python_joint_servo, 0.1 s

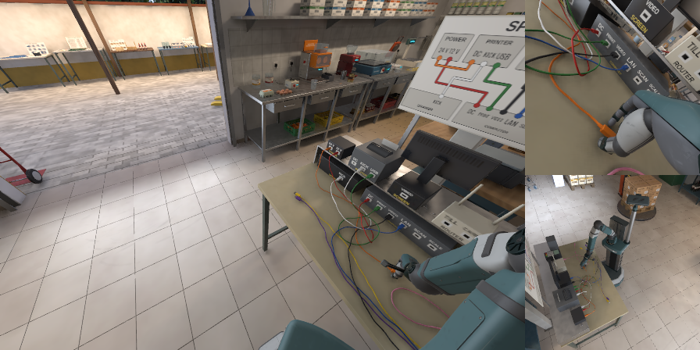R joints 13 33 131 -21 0, 514 -91 15, 0 0 -100, 97 -23 0, 14, tips 15 26 124, 15 67 125, 6 43 74. Torso joints 657. Base. Head 32 42. Camera 11 218 766, 63 40 -67, 54 -84 0
arm.servo_j([0.231, 0.578, 2.289, -0.373, -0.002])
arm.gripper.move(0.014)
arm.move_thumb(0.015, 0.026, 0.124)
arm.move_index(0.015, 0.067, 0.125)
arm.move_middle(0.006, 0.043, 0.074)
torso.move(0.657)
base.move(0.000, 0.000, 0.000)
head.move(0.565, 0.734)

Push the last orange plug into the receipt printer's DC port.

arm.servo_j([0.230, 0.579, 2.289, -0.374, -0.001])
arm.gripper.move(0.007)
arm.move_thumb(0.015, 0.031, 0.124)
arm.move_index(0.015, 0.062, 0.125)
